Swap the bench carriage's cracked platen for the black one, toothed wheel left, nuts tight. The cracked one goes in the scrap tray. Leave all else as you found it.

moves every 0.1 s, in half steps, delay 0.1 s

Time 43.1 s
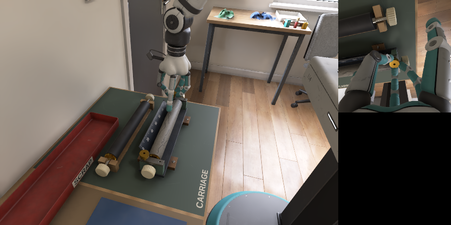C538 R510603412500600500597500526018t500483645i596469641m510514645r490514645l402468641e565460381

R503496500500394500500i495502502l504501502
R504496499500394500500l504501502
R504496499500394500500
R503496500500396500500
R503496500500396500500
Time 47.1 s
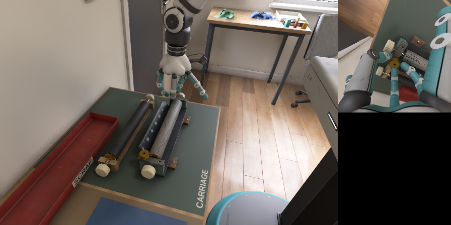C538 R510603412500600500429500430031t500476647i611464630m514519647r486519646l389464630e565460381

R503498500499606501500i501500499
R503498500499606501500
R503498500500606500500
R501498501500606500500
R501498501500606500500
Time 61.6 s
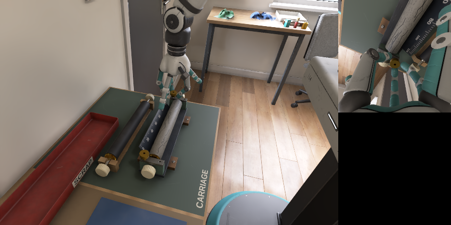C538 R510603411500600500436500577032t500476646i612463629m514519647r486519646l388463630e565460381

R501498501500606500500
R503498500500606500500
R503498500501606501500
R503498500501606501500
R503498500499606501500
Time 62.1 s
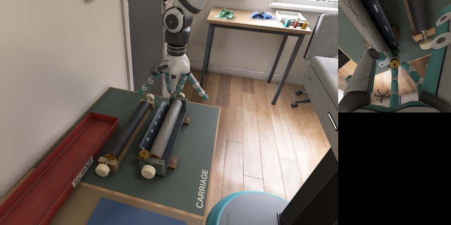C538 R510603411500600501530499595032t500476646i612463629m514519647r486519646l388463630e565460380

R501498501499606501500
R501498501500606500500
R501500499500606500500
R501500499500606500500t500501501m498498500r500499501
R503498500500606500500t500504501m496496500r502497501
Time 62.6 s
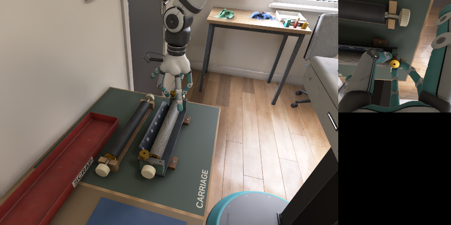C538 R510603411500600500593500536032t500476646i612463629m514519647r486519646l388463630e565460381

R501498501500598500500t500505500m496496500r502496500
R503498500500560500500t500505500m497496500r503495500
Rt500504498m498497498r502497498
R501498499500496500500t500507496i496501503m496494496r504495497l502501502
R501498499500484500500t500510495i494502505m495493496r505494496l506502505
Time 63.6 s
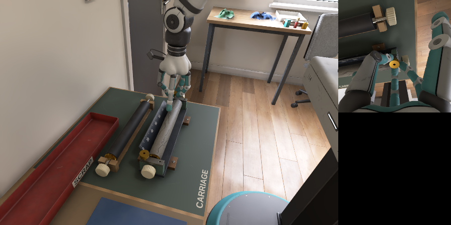C538 R510603411500600500597500525020t500482646i604466636m510514646r490515646l401468640e565460381

R503498500500396500500t500510494i494502504l498499499
R503498500500396500500i494502504
R503498500500398500500i493502504
R503498500500398500500t500510495i493502504
R503498500500396500500
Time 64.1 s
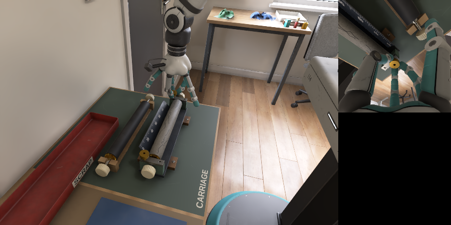C538 R510603411500600500534500594020t500482646i595469642m511514646r490515646l401468641e565460381

R503498500500396500500
R503498500501396499500
R503498500501416499500
R501498499500458500500
R503498500500488500500
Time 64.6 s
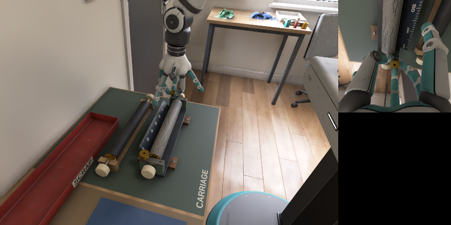C538 R510603411500600501445499584020t500482646i590470645m511515646r490515646l400468640e565460380

Rt500508496i499501500m495494497r502493497
Rt500507497r501494498
R503492500t500508496m494493496r502493497
R503478500t500509495m494492495r504492496
R511472497500494500500
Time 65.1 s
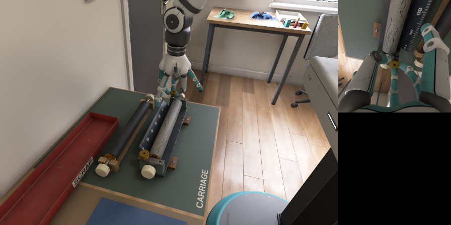C538 R510602411500600501441500581020t500482646i589471645m510515646r489515646l400468640e565460380

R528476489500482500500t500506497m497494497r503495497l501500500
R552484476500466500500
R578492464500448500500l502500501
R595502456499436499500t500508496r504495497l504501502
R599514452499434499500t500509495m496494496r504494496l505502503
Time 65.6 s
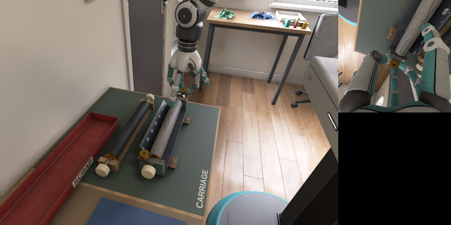C538 R520598407500600501423499564020t500482646i589471645m510515646r489514646l402468641e573453376

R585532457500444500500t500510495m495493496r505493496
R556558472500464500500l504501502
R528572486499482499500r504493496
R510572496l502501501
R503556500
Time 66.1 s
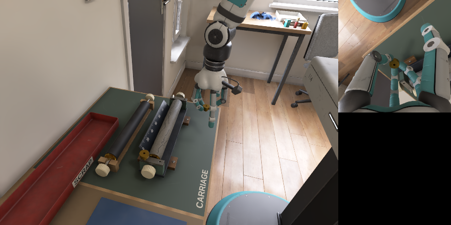C538 R538609397500600500403500526020t500482646i589471645m510515646r489514646l408470644e573453377

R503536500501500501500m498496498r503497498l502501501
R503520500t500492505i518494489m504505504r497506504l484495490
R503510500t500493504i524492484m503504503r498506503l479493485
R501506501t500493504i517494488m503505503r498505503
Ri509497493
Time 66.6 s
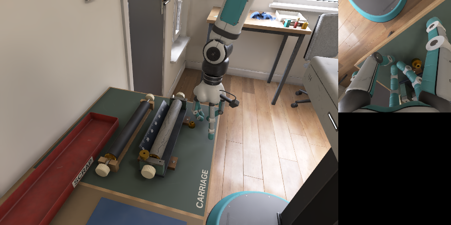C538 R539619397500600500403500526013t500486645i603467637m509511645r491512645l395466637e566460381

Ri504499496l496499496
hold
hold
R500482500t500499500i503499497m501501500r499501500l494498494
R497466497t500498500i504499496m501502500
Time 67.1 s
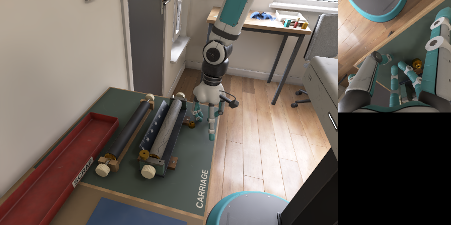C538 R539620397500600500403500526018t500483647i610465632m510514647r490514646l392465634e566460382

R487464487501500504500t500497500m502502500r498502500
R473472479501500507500t500498500i504499496m501502500l496499496
R465484473501500507500l496499496
R462492473501500507500
R469496477501500507500
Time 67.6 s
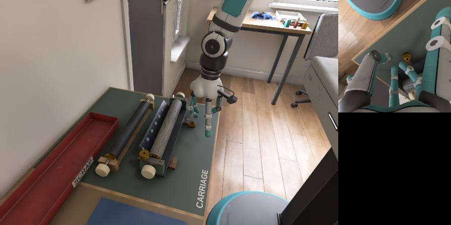C538 R533613393496600502403496526024t500480647i611464631m511516646r488516646l390465632e569455376

R479496485500500506500
R489498489499500504500
R494498494500500503500
hold
hold
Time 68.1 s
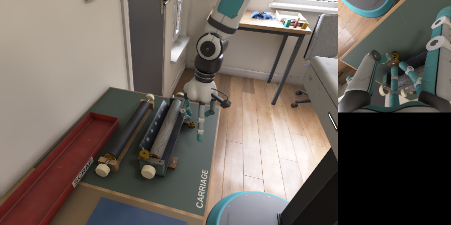C538 R527612389492600502404491526024t500480647i611464631m512516646r488516646l389464631e567455373

hold
hold
hold
R500510500500496500500t500501500i502499498l498499498
R499520501500492500500t500504498i501499499m498497499r502498499l499499499
R500522503500492500500t500502500i502499498m499499500r501500500l498499498
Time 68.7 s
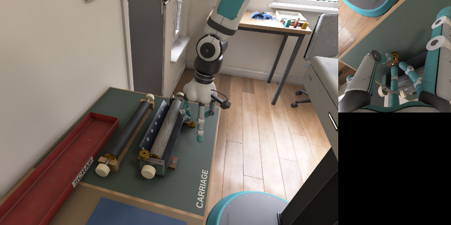C538 R527614389492600502403492524023t500481647i611464631m512516646r488516646l389464631e567456373

R501516501t500501500
R501512501t500503499i499500501m499498499r502498499l501500500
R500508500t500500501i501500499m500499500r501499500l499500499
Rt500502499i500500499m499498499r501499499
Rt500499501i502500498m500500501r499500501
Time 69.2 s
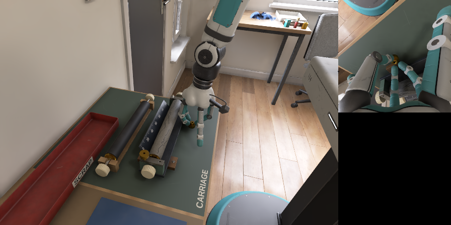C538 R526618389492600502403491521018t500484646i611464631m510514646r490514645l391465632e563459375

Ri503499497r500500501l496499496
Rt500502501i503499497m499499501r500499501l497499497
Rt500505500m497496500r502497501
Rt500505500
Rt500501499m497496499r503496500
Rt500503498m499498499r500499499
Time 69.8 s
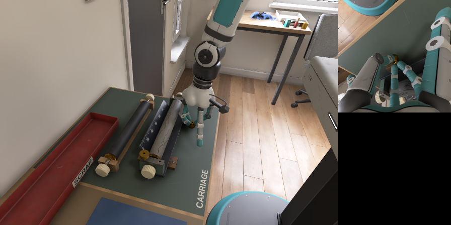C538 R527617389492600502403491521012t500486647i610464632m508511647r491512646l390464632e563459375

Rt500506497i500500499m498497498r501499499l500499500
R507500501i498500502l503501502
R513498501i497501502r501499499l504501503
R517496503t500504498i498501502m498496498l504501503
R521496504i498501502l506502505
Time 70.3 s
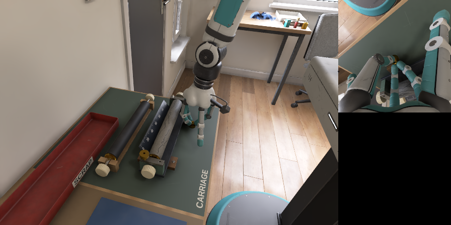C538 R528618389492600502403491521010t500488646i607465635m508511647r492511646l393465634e563459375

R523498506t500502499i497501502m498497498l506502504
R524498507i499500500l503501502
R525498508
R528498508i498500501l500501500
R524500507
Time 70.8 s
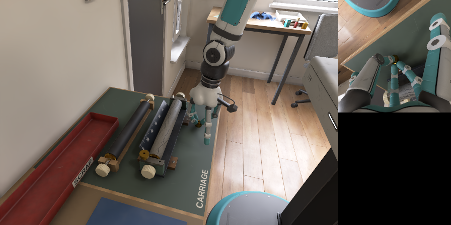C538 R534617391492600502403491521010t500487647i604466636m508511646r492511646l398467638e566457377

R520500506
R514500503
R508500503
R507500501
hold
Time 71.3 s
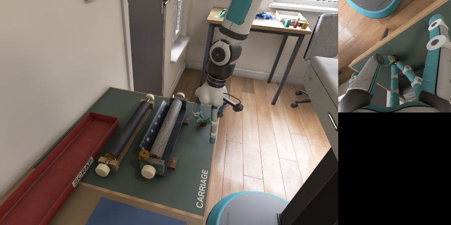C538 R537617392492600502403491521010t500487647i602467638m508511646r492511646l399468639e567457378

R503500500
Rt500503498r501500500l499499500
hold
Rt500502499m499499499l501500500
Rt500500501m500500501r500499500l499500499
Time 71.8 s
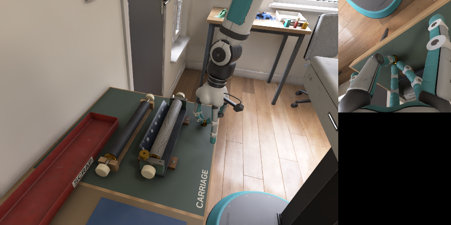C538 R538618392492600502403491521010t500487646i602467638m508511646r492511646l398467639e567457378

Rt500499500m500501500r499500500l499500499
Rm501501500r499501500l500501500
Rt500499499
Rt500498500m501501500r499502500
Rt500495500i501500500m503504500r497504500l500500499
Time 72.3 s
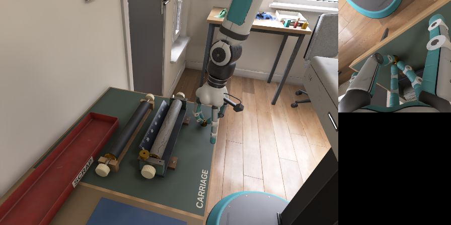C538 R538618392492600502403492521014t500485646i602467638m509512647r491512646l399468639e567457378

Rt500493500i506498496m504505500r497505500l494497495
Rt500495500i508498494l491496493
Ri507498494r499502501
R503488500t500498500m502503500r498502501l494498495
R503470500t500497500i503499497r498503501
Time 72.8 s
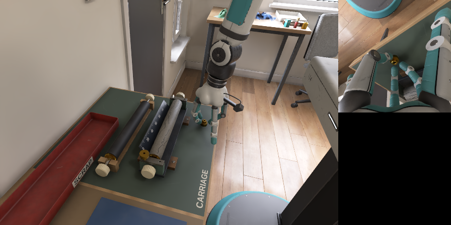C538 R538618392492600502403492521026t500479647i610464632m512517647r488517646l391465632e567457378

R503462500t500497500i503499497m502503500r498503500
R503464500t500497500i504499497m502503500r498503500l498499498
R501472501
R501482501t500498500i502499498
R501490501
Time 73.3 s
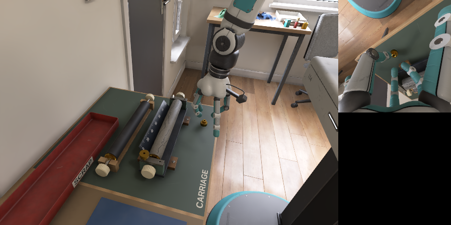C538 R538609392492600502403491521034t500475647i612464630m515520646r485520647l388463629e574451375

hold
hold
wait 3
E493502
E474506
E444512
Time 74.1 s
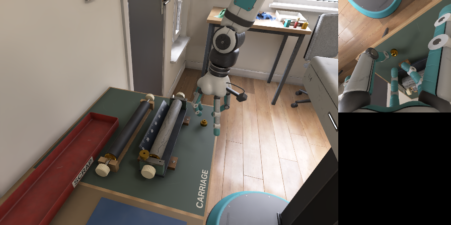C538 R538609392492600502403492521036t500474647i613463629m515521646r485521647l387463629e575451374

E411520
E383526
E362531
E351534
E350534
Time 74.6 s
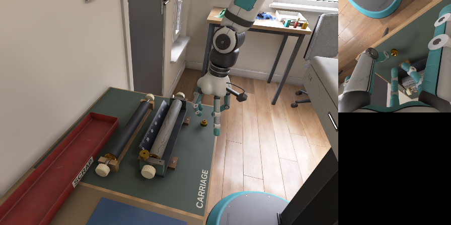C538 R538609392492600502403492521036t500474647i613463629m515521646r485521647l387463629e575451374

E360531
E381527
E411520
E446512
hold
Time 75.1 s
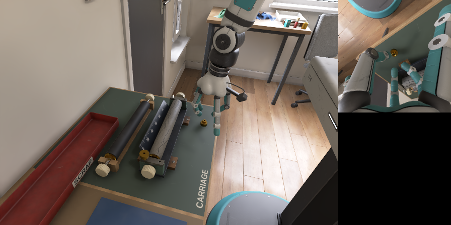C538 R538609392492600502403491521036t500474647i613463629m515521646r485521647l387463629e575451374

hold
hold
hold
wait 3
E512498
E535493
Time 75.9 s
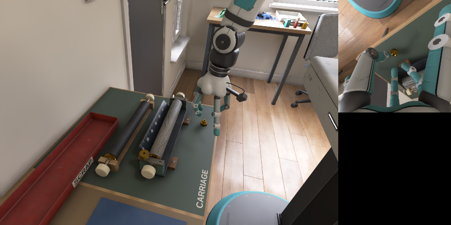C538 R538609392492600502403491521036t500474647i613463629m515521646r485521647l387463629e575451374

E566487
E597481
E624476
E644473
E655470
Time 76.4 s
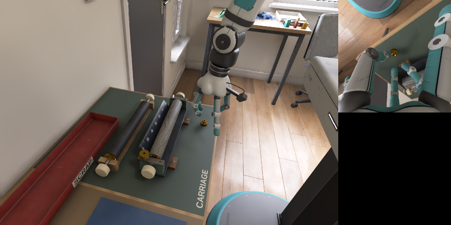C538 R538609392492600502403491521036t500474647i613463629m515521646r485521647l387463629e575451374

E657470
E649471
E632475
E607479
E576485
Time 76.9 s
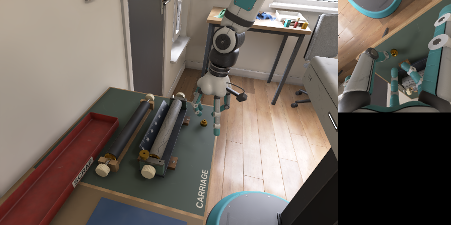C538 R538609392492600502403492521036t500474647i613463629m515521646r485521647l387463629e575451374

hold
hold
hold
hold
hold
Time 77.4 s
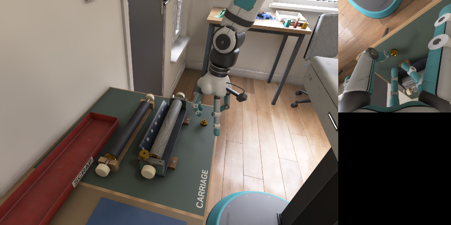C538 R538609392492600502403492521036t500474647i613463629m515521646r485521647l387463629e575451374

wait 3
R500500500 B499500500
R497500502 B498500500
R494498502 B497500500
R494498502 B495500500
R491498504 B494500500
R489498505 B493500500
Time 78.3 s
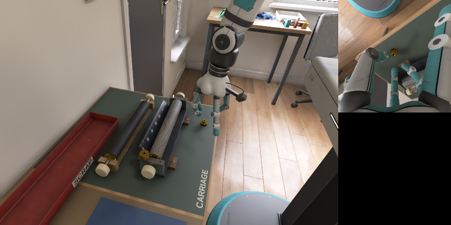C538 R538609392492600502403492521036t500474647i613463629m515521646r485521647l387463629e575451374

R486498505 B492500500
R484498504 B490500500
R482498506 B489500500
R480500507 B488500500
R477500506 B488500500
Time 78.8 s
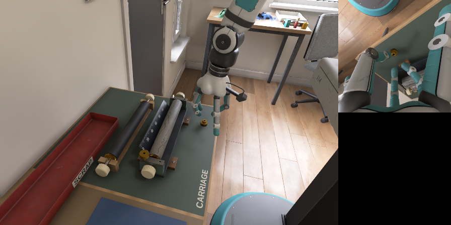C538 R538609392492600502403492521036t500474647i613463629m515521646r485521647l387463629e578452373

R476498508 B487500500
R474498509 B486500500
R476498508 B485500500
R474498509 B485500500
R471498508 B484500500
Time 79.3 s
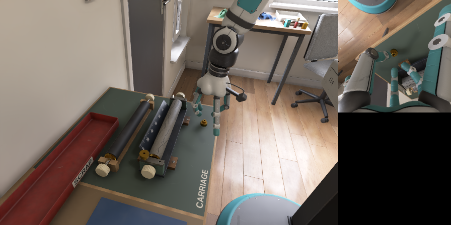C538 R538609392492600502403492521036t500474647i613463629m515521646r485521647l387463629e583454371

R470500509 B484500500
R470498509 B484500500
R470498509 B483500500
R470498509 B483500500
R470498509 B483500500
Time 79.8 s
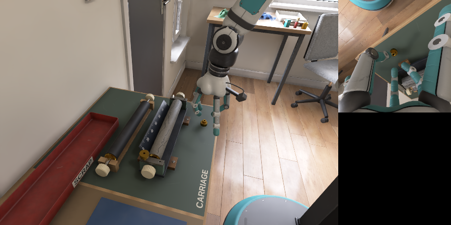C538 R538609392492600502403492521036t500474647i613463629m515521646r485521647l387463629e589458369

R470498509 B483500500
R470500509 B483500499
R471498508 B484500499
R471498508 B484500500
R471498508 B484500500
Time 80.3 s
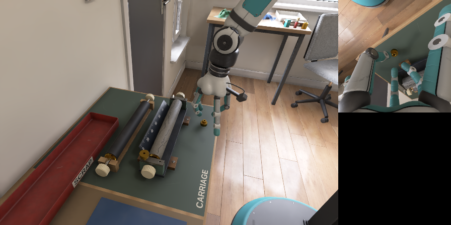C538 R538609392492600502403492521036t500474647i613463629m515521646r485521647l387463629e593460368

R474500509 B485500500
R474498509 B486500500
R476498508 B487500500
R479498508 B487500500
R480498507 B488500500
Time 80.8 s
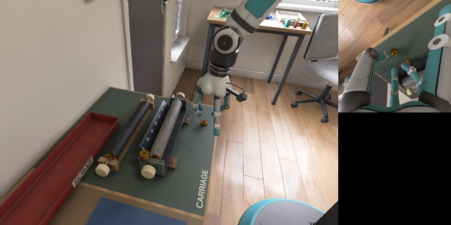C538 R538609392492600502403492521036t500474647i613463629m515521646r485521647l387463629e597463367

R482498506 B489500500
R482498506 B490500500
R486500505 B491500500
R488498504 B493500500
R491498504 B494500500
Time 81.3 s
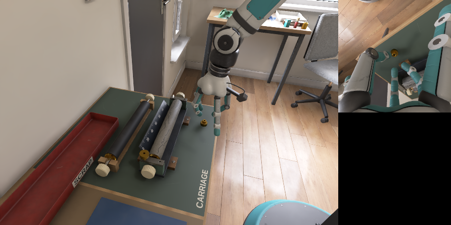C538 R538609392492600502403492521036t500474647i613463629m515521646r485521647l387463629e601466366

R491498504 B495500500
R495498504 B496500500
R498498501 B497500500
hold
hold
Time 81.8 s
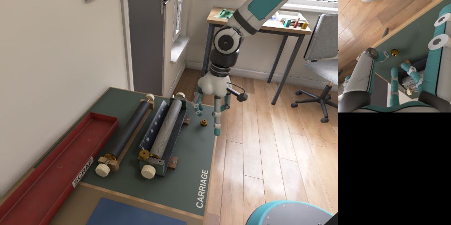C538 R538609392492600502403492521036t500474647i613463629m515521646r485521647l387463629e602467365

hold
R503482500r500501500
R502470499t500499500m501501500r499501500
R498476497499500496500
R494496495499498491500
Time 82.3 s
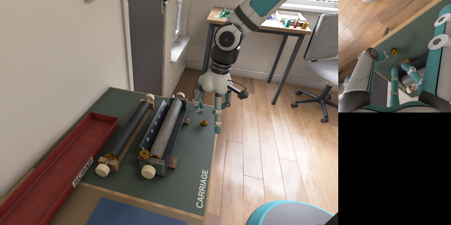C538 R538606392492600502403491521036t500474647i613463629m515521646r485521647l387463629e604465365

R494522495499498491500
R495538496497500492500
R499536498498500494500
R502524499
R502512499499500498500
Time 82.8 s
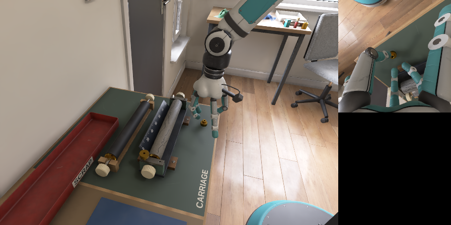C538 R537611391499600500402499521038t500473647i613463629m516522646r484522647l387463629e599471365

R503506500
hold
hold
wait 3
R500508500
R500520500
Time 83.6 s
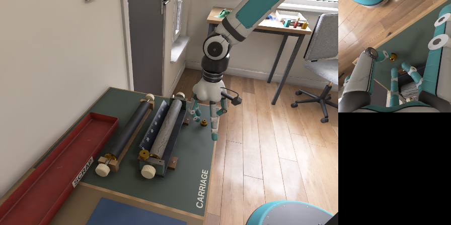C538 R537613391500600500402500521038t500473647i613463629m516522646r484522647l387463629e598472366

R501522502
R503518500
R503516500
R502516499
R500510500
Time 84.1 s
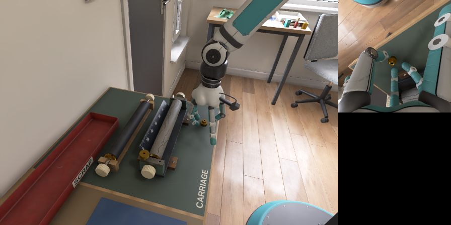C538 R537619391500600500402500521038t500473647i613463629m516522646r484522647l387463629e595476367

R501504502t500502500m499499500r501498500
R503502500t500505500m497496500r503496500
hold
Rt500505500m497496500r503496500
Rt500501500m499499500r501499500
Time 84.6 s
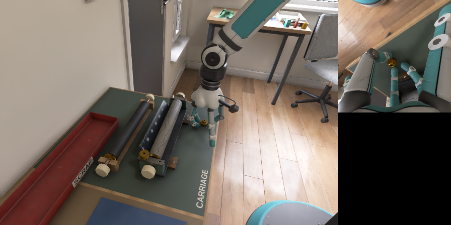C538 R537620391500600500402500521031t500477647i613463629m514519647r486519647l387463629e595477367

Rt500503499i498501502m498498499r502498499l503501503
R503500500t500504499i496502504m498498499r502498499l505502504
R503494500i495502504l506502505
R503484500t500502499i496501503l506502505
R503472500t500502499i497501502m499499500r502497499
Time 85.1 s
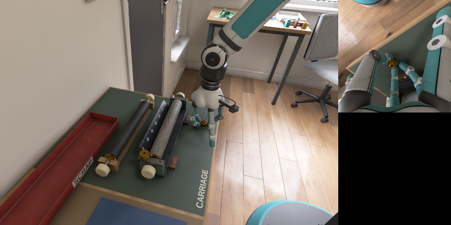C538 R537620391500600500402500521024t500481646i608465633m511516646r488517646l393465633e595476367

R503464500i495502504l504501503
R503456500i495502504l504501503
R500448500
R501444502
R502448503501502502500
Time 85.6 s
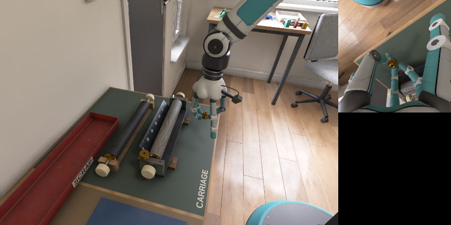C538 R537609391500600500402500521023t500481646i603467638m511515646r489517646l398467638e600469365

R502466513505516511500r501497498
R502486520510532520500
R505502524509538523500
R505510524508538524500
R505512521507538527500
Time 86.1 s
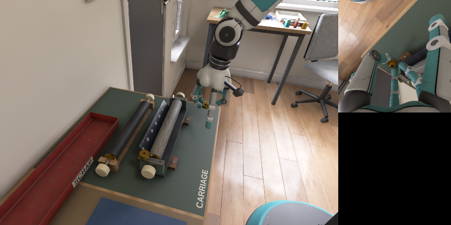C538 R537603395489599507409487539023t500480646i602467638m511515646r489516646l398467638e605464364

R505510516506536528500
R505506511501536529500
R506504508498534528500
R506502505496526525500
R505500504497520520500
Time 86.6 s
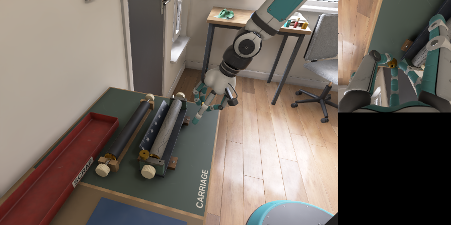C538 R537606399466592517436464568023t500480646i602467638m511515646r488516646l399467638e608462365

R505498504497518517500
R506494501495518521500
R508492497492522526500
R510490493488526531500
R510486490485528533500
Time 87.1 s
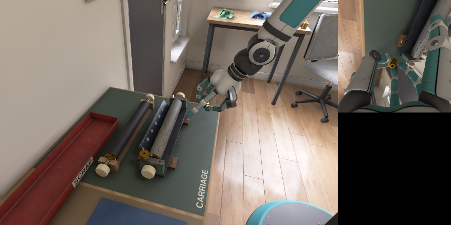C538 R537605399451585521459457580023t500480646i602467638m511515646r488516646l399467638e609461366

R512484489483526535500
R512480486482524533500
R513478483479524532500
R516476481477522534500
R516484481478518531500
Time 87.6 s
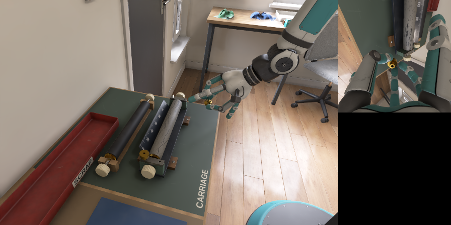C538 R539600396434572521490463593023t500480646i602467638m511515646r488516646l399467638e611459367

R511504485484514522500
R509526491489508513500
R505538496
R503542500500500503500
R503542500
